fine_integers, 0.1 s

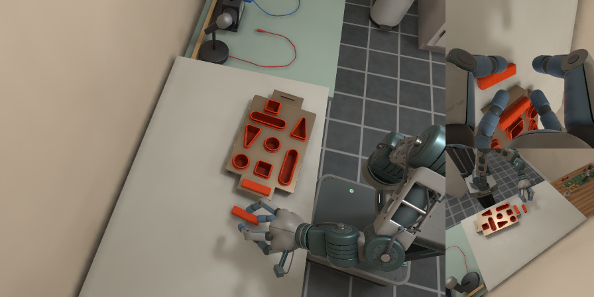R 553 332 94, 72 -10 -69, 39 -76 52, 52, tips 0 -36 157, 36 0 158, 0 35 157, -35 0 157. Base. Camera 584 532 961, 12 -41 -91, -95 -32 1
55264,33195,9440,24590,8420,10046,5203,0,-3572,15690,3582,0,15770,0,3531,15688,-3540,0,15706,0,0,0

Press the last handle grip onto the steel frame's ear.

55296,33169,9460,24605,8432,10067,5254,0,-3549,15700,3579,0,15789,0,3492,15670,-3552,0,15701,-1,1,1
